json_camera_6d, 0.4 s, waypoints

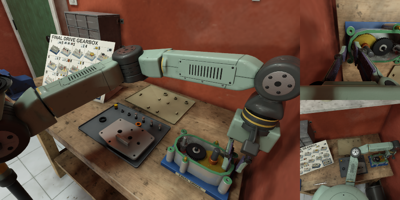R 223 166 404, -4 84 54, -82 -33 46, 20. Base. Camera 432, 4 -84 -54
{"arm": {"position": [0.223, 0.166, 0.404], "rotation": [-0.567, 0.430, -0.703, -0.823, -0.333, 0.460], "gripper": 0.020}, "base": [0.000, 0.000, 0.000]}

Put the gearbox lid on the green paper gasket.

{"arm": {"position": [0.201, 0.121, 0.384], "rotation": [-0.664, 0.379, -0.644, -0.746, -0.384, 0.544], "gripper": 0.023}, "base": [0.000, 0.000, 0.000]}
